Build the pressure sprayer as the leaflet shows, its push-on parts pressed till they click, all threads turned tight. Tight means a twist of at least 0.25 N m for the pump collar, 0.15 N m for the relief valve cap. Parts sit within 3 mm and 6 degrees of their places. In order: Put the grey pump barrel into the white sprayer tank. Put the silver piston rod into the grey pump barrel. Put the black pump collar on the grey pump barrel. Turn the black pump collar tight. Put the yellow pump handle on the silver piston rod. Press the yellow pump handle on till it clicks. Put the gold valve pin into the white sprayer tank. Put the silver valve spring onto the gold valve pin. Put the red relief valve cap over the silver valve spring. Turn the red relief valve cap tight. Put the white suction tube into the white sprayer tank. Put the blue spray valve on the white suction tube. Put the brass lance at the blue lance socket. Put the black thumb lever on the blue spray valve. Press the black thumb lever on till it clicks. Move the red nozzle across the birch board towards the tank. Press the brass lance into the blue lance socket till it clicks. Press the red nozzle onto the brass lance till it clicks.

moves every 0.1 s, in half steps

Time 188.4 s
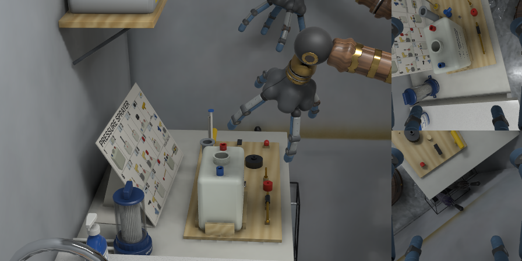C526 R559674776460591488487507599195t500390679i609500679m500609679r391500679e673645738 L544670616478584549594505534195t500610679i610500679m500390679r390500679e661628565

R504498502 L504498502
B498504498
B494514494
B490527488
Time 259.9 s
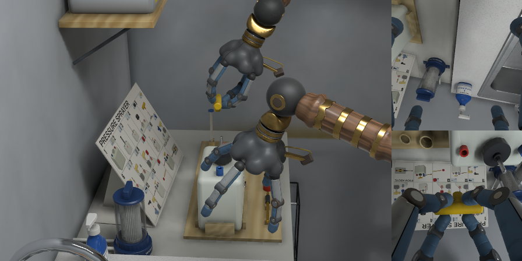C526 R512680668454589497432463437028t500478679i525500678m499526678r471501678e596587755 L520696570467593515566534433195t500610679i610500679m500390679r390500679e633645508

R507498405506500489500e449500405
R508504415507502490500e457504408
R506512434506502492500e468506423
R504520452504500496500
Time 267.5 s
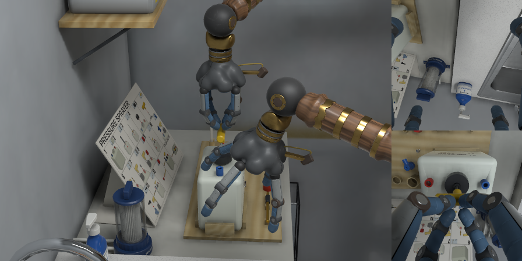C526 R512686646500600500423500436013t500484679i517500679m500517679r484500679e582592721 L520696570467593515566534433195t500610679i610500679m500390679r390500679e633645509

R504504502
R504508502
R503512500
R503514500499498501500
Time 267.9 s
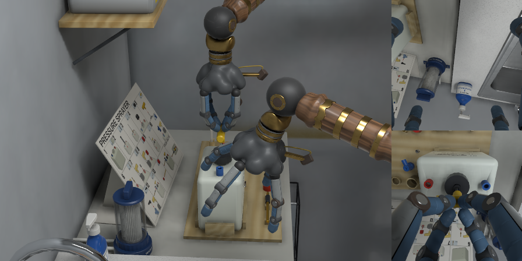C526 R512688646500600500423500436012t500484679i516500679m500516679r484500679e582593720 L520696570467593515566534433195t500610679i610500679m500390679r390500679e633645509

R504516502
R504524502
R504530502
R504534502
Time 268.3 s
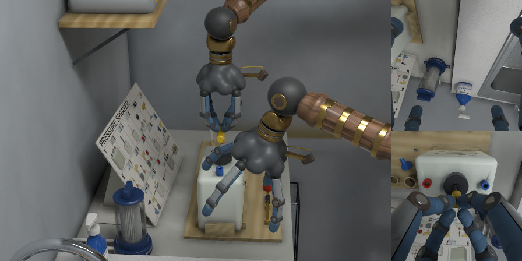C526 R512688646499600499424499435012t500484679i516499678m499516679r484500679e582594720 L520696570466593515566535433195t500610679i610500679m500390679r390500679e633645509

R506536503501500499500i501502501
R506534503r501500500
R506524503
R506512503
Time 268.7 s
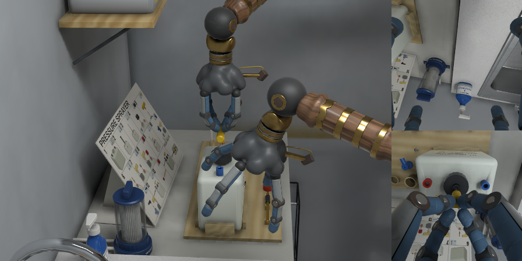C526 R512688646499600500424499435012t500484679i516499678m499515678r484500679e582594720 L520696570467593515566535433195t500610679i610500679m500390679r390500679e633646509

R506504503m502501501
R506496503t500501500i501503502e499492499
R507490502
R506486500
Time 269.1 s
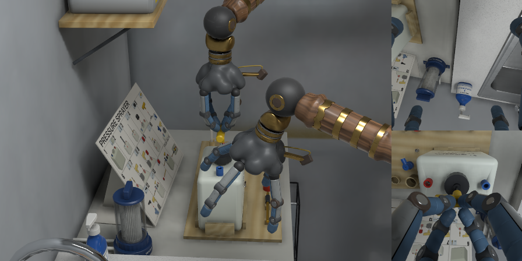C526 R512688646500600500424500435012t500484679i517501680m501516679r484500679e582593721 L519696570467593515566534433195t500610679i610500679m500390679r390500679e633646508

R506488500i499500500m499500500
Ri499499499
Rt500499500i499498499
hold
R503496500t500497500i503499499m500502499r497500500
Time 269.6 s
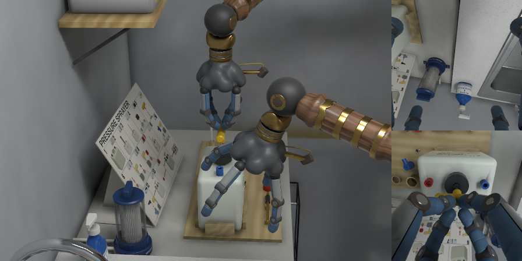C526 R512686646500600500424500435013t500484679i516500679m500516679r485500679e582592721 L520696570467593515566534433195t500610679i610500679m500390679r390500679e633646508

R504486502500500503500t500492500i508500500m500507500r492500500
R510474507498500507500t500489500i512500500m500511500r488500500
R525472523497500517500
R539480541494500525500e527484595
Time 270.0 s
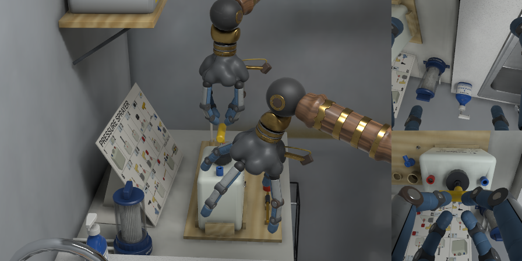C526 R513683647495600499424496435028t500475679i523500679m500523679r477500678e584590728 L520696570467593515566534433195t500610679i610500679m500390679r390500679e633646508

R550498552492500532500e541492613
R557516557492500535500e551508612
R561534558492500535500e557528600
R561544558494502534500e563540592
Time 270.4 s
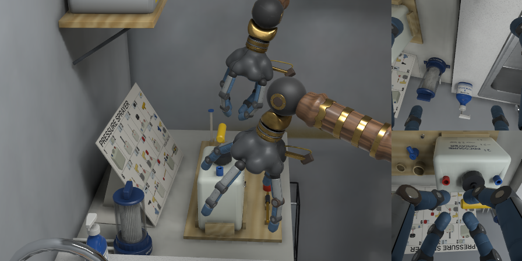C526 R524685660467594494429471436035t500473679i528500679m500527679r472500679e595591753 L520696571467593515566535433195t500610679i610500679m500390679r390500679e633646509

R561556561495502530500e566554578
R561564561499502523500e565558565
R558570561e554546548
R551576556504502499500e537532531
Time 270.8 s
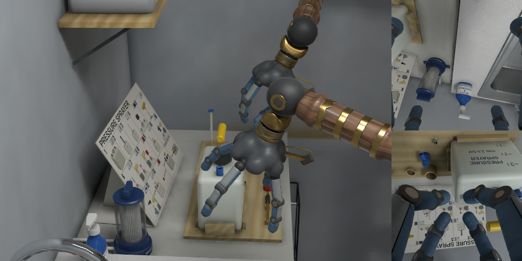C526 R535696671452588493434459438035t500473679i528500679m500527679r472500679e609602768 L520696570467593515566534433195t500610679i610500679m500390679r390500679e633645508

R544582552506502483500
R536584546506502472500
R527580537506500466500
R522578529507500463500e471502467
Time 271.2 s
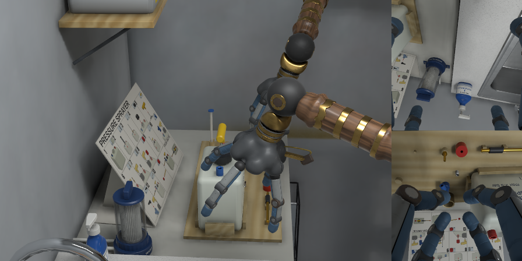C526 R545717683468595497427474437035t500473679i528500679m500527679r472500679e611606768 L520696570467593515566534433195t500610679i610500679m500390679r390500679e633646508

R515574522505502462500
R510572516504502463500
R507564510502500468500
R503554506502500476500e480528453
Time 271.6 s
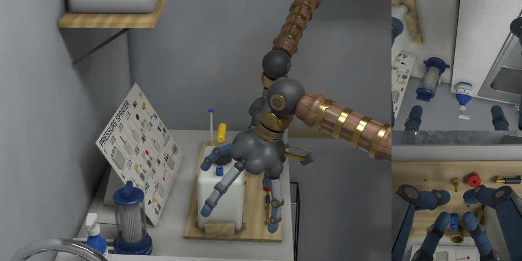C526 R547734687495600500423496437035t500473679i528500679m500527679r472500679e605610759 L520696570467593515566534433195t500610679i610500679m500390679r390500679e633646508

R503542503500500489500e487522466
R504530502500500497500
R504514502
R501502501
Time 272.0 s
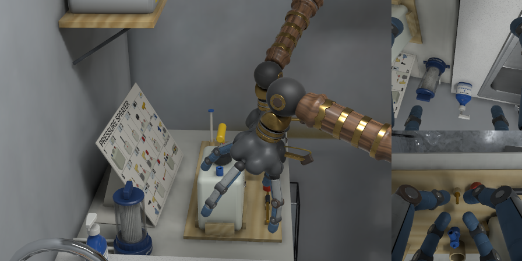C526 R548741687500600500422500437035t500473679i528500679m500527679r472500679e604614755 L520696570467593515566534433195t500610679i610500679m500390679r390500679e633645509

R503498500
hold
R503500500t500503500i497500500m500497500r502500500
R503510500t500505500i495500500m500495500r505500500
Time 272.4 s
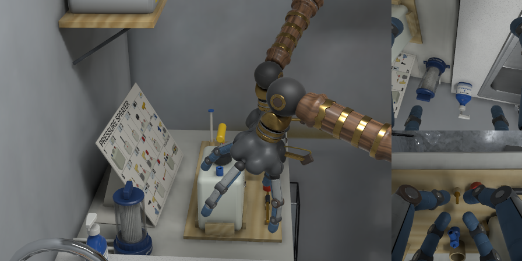C526 R548741687500600500422500437035t500473679i528500679m500527679r472500679e604614755 L520696570467593515566534433195t500610679i610500679m500390679r390500679e633645509

R503520500i495500500m500495500
R504522499t500505500i495500500m500494500r505500500
R503518500t500505500i494500500m500494500r505500500
R503510500t500505500m500494500r505500500
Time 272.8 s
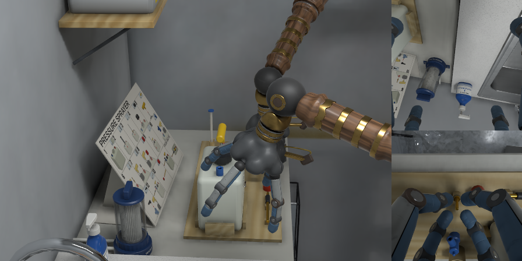C526 R548746687500600500422500437021t500479679i521500679m500521679r478500679e604617753 L520696570467593515566534433195t500610679i610500679m500390679r390500679e633645509

Rt500505500i494500500m500494500r505500500
Rt500505500i494500500m500494500r505500500
Rt500505500i494500499m500494499r505500500
Rt500505500i494500499m500493499r506500500
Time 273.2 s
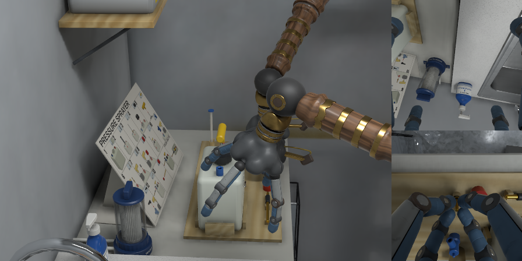C526 R548746687500600500422500437009t500486679i515500679m500514680r484500679e604617753 L520696570467593515566534433195t500610679i610500679m500390679r390500679e633645509

Rt500505500i494500500m500494500r506500500
Rt500505500i495500500m500494500r506500500
Rt500506499i493500499m500496499r507500499
Rt500503498i495500497m500494497r505500497
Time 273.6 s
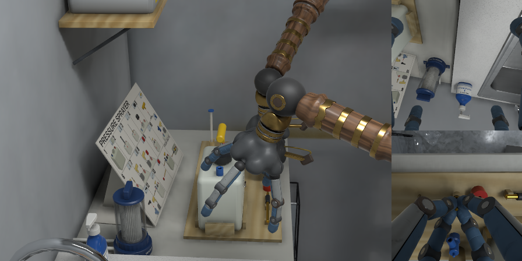C526 R548746687500600500422500437003t500489680i512500681m500511681r488500680e604617753 L520696570467593515566534433195t500610679i610500679m500390679r390500679e633645509

R503498500t500506496i491500494m500490494r508500495
R503492500t500508494i488500492m500485491r512500492
R501482501t500506496i492500495m500489493r509500494
R501468501
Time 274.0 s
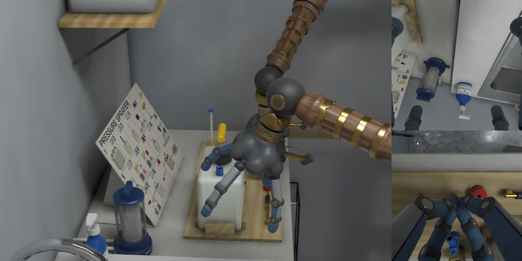C526 R548744687500600500422500437000t500490679i510500679m500510680r490500679e604616753 L520696570467593515566534433195t500610679i610500679m500390679r390500679e633645509

R503456500m499490494e493472510
R503446500e491462514
R503440500
R497442497
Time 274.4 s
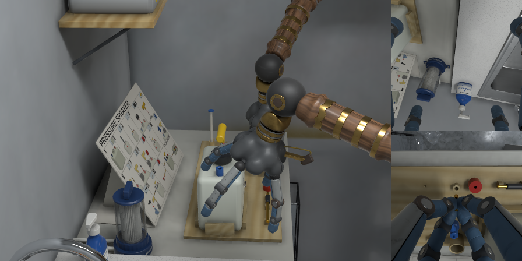C526 R548733687500600500422500437001t500490679i510500679m500510680r489500679e603609757 L520696570467593515566534433195t500610679i610500679m500390679r390500679e633646509

R490446493t500507496i491501495m499488493r510500494
R478446482i492501496m499489494r509500495e479470487
R465440475m499490494
R453432465t500506497i493500496 L503498500
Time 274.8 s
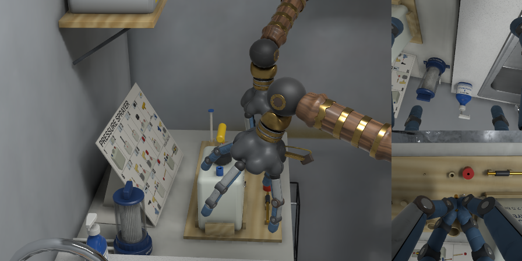C526 R542721683500600500422500437000t500490679i510500679m500510680r489500679e600602756 L520696570467593515566534433195t500610679i610500679m500390679r390500679e633646508

R447428459
R444426459e463468452
R443428458499500499500e464464451
R442434459
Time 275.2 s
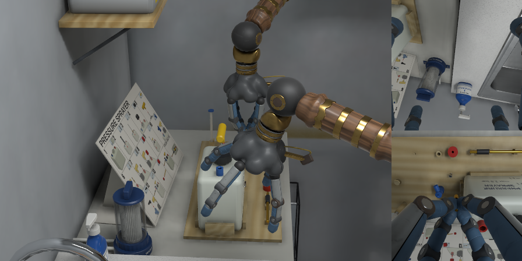C526 R529705674501600500422500437001t500490679i510500679m500510679r489500679e593595747 L520696570467593515566534433195t500610679i610500679m500390679r390500679e633645508

R446442461
R453450465
R457464469
R467486477e481496454
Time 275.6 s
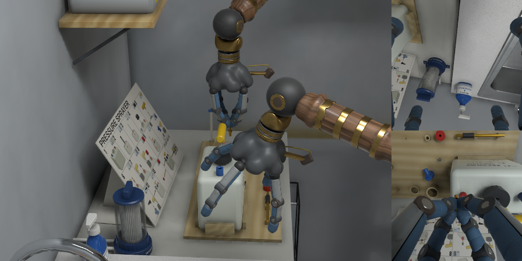C526 R518695666501600500422501437001t500490679i510500679m500510679r489500679e587592737 L520696570467593515566534433195t500610679i610500679m500390679r390500679e633646509

R478504482
R490514490
R499520499
hold
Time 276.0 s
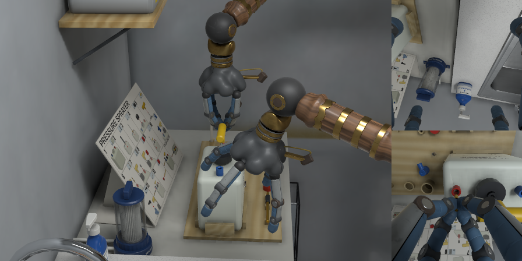C526 R514698663501600500422501437001t500490679i510500679m500510679r489500679e586593732 L520696570467593515566534433195t500610679i610500679m500390679r390500679e633646508

R504502502
R504498502
hold
hold
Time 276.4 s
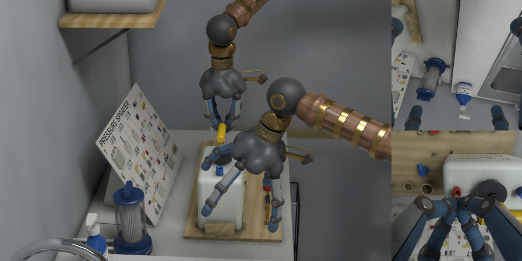C526 R514698663501600500422500437001t500490679i510500679m500510679r489500679e586594732 L520696570467593515566534433195t500610679i610500679m500390679r390500679e633646508

hold
R501504501499502499500
R501510501
R503512500499500499500
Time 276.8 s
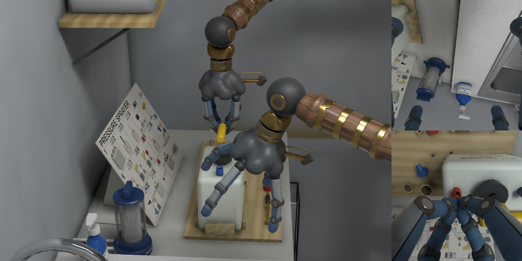C526 R514700664502600499422501438001t500490679i510500679m500510679r489500679e586595731 L520696570467593515566534433195t500610679i610500679m500390679r390500679e633646508

R503512500
R504520502
R504528502
R504528502e498514483
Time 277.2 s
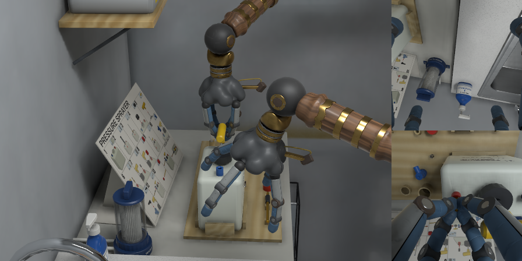C526 R514705663502600499422501437001t500490679i510500679m500510679r489500679e586598730 L520696570467593515566534433195t500610679i610500679m500390679r390500679e633646508

R503522500
R503510500
R504502502t499507496i494500497m499490495
hold
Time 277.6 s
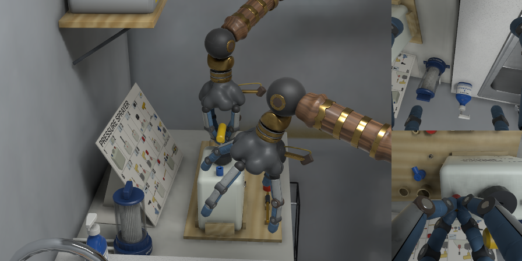C526 R514708664502600499422501437001t500490679i510500679m500510680r489500679e586599729 L520696570467593515566534433195t500610679i610500679m500390679r390500679e633646509

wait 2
Rt500505497i495500497m499492495r507500496
R503500500t500502499i498500499m500497499r502500499
Rt500499500i501500500m500501500r499500500
R503496500t500499500i501500500m500501500r499500500
R504488502t500498500i502500500m500502500r498500500
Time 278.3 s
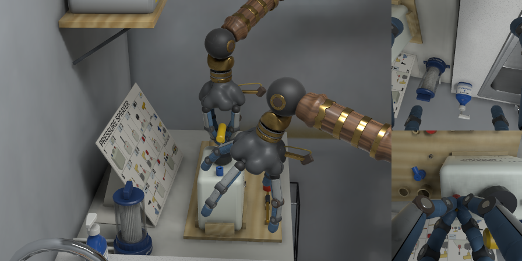C526 R514708663502600499422501437003t500488679i511500679m500511680r488500679e586599729 L520696570467593515566534433195t500610679i610500679m500390679r390500679e633646509

R506476503t500498500i503500500m500502500r498500500
R512470510499506501500t500494500i506500500m500507500r494500500
R522472520497512503500t500489500i511500500m500511499r489500500
R536482538496518507500t500489500i512500500m500512499r489500500e522484567
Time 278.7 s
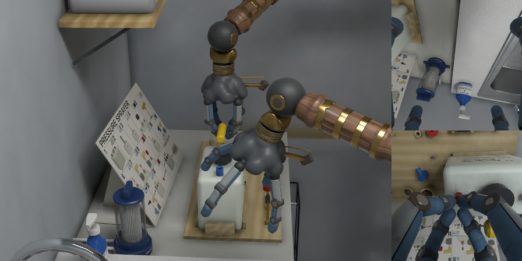C526 R516703665501600498419499441015t500482679i517500679m500517680r483500679e587597735 L520696570467593515566534433195t500610679i610500679m500390679r390500679e633646509

R548494548493526510500i509500500e533494581
R550510549490530510500e543508583
R547524546488530511500e545520573
R542538538487532510500e545532562
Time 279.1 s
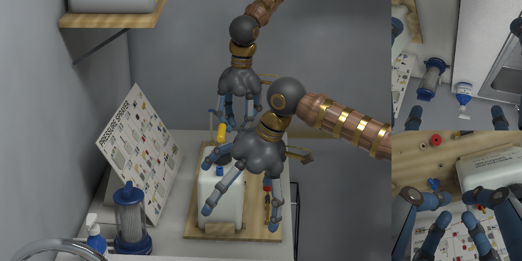C526 R525705676491599492409489460030t500475679i525500679m500525679r475500679e597597754 L520696570467593515566534433195t500610679i610500679m500390679r390500679e633645509

R535548531487532507500
R525564523488530508500
R518578516488528508500e539564518
R511590509491518505500e524562496
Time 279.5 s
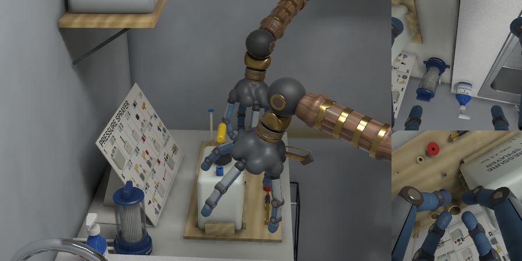C526 R530719680483598486403481483031t500475679i525500679m500525679r475500679e606608762 L520696570467593515566534433195t500610679i610500679m500390679r390500679e633645508

R506594503e512558478
R504590502e504554469
R503578500e504546469
R504564502e502538473
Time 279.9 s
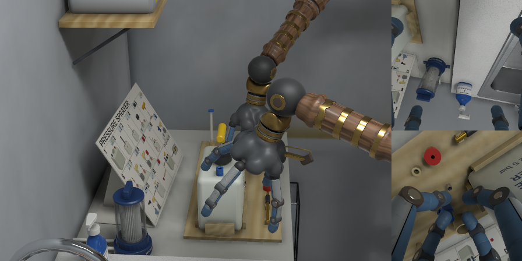C526 R531738681482597485403480486031t500475679i525500679m500525679r475500679e608620756 L520696570467593515566534433195t500610679i610500679m500390679r390500679e633645509

R504552502e502530476
R504538502
R501524501
R503512500
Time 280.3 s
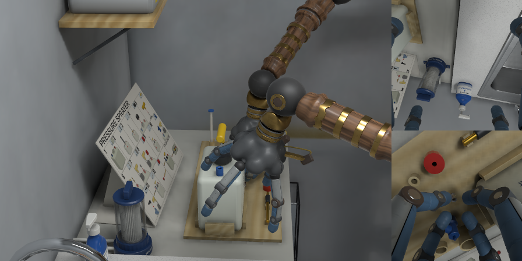C526 R531748681482597485403480486031t500475679i525500679m500525679r475500679e609625753 L520696570467593515566534433195t500610679i610500679m500390679r390500679e633645509

hold
hold
hold
R501506501
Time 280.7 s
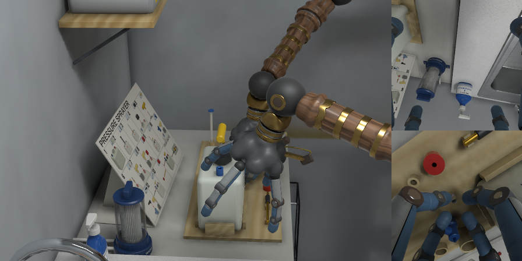C526 R531748681481597485403479486031t500475679i525500679m500525679r475500679e609625752 L520696570467593515566534433195t500610679i610500679m500390679r390500679e633645509

R501516501
R503520500
R503518500
R503514500
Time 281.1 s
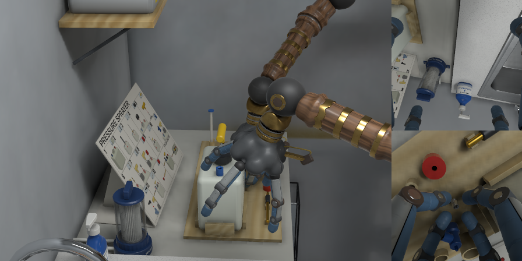C526 R531753681482597485403480486031t500475679i525500679m500525679r475500679e609628750 L520696570467593515566534433195t500610679i610500679m500390679r390500679e633645509

R501508501
R503504500
hold
R504498502
hold
